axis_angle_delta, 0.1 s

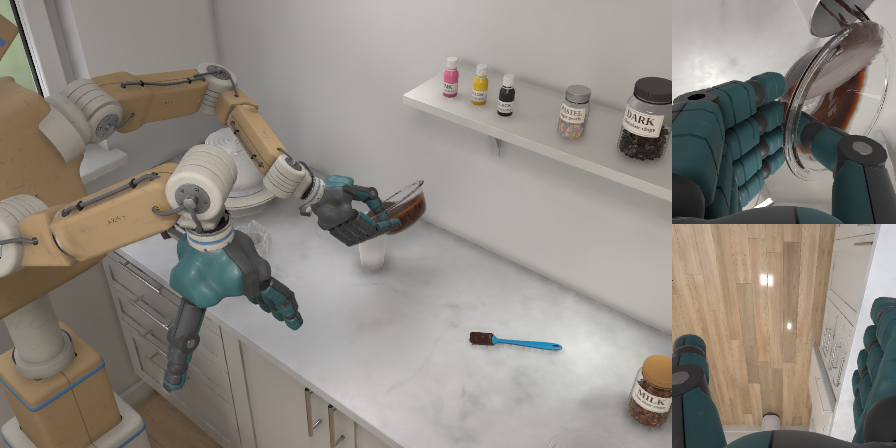R 634 69 469, -1 -1 -100, 0 100 -1, 156, tips 0 -96 181, 43 93 184, 14 93 184, -14 93 184, -43 93 184. L 415 685 214, 49 63 -60, -46 77 44, 0, tips 0 15 180, 43 -10 183, 14 -10 183, -14 -10 183, -43 -9 183. Camera 1253 -347 1207, -55 58 -60, 74 67 -3

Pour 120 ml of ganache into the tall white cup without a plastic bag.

right position: 0.0 0.0 0.0
left position: 0.0 0.0 0.2; rotation: 1.00 -0.01 0.00 0.8; thumb: 0.0 -2.7 -1.5; index: 0.0 1.2 -0.5; middle: 0.0 1.0 -0.4; ring: 0.0 1.0 -0.4; little: 0.0 1.2 -0.5
